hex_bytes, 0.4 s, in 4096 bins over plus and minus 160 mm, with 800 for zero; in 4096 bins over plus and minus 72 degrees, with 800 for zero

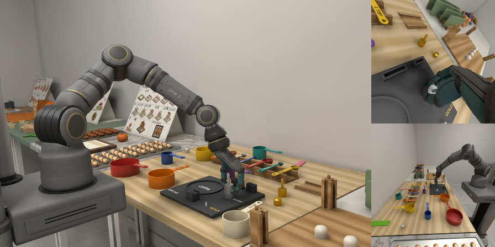R 104 397 1057, -21 96 16, 76 26 -59, 19, tips 13 24 104, 19 54 104, 3 57 105. Base. Camera 444, -1 19 98, 100 6 0

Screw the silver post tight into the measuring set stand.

7FB8087FB7FF96DD2EF2E800800800800800800800800800800800800
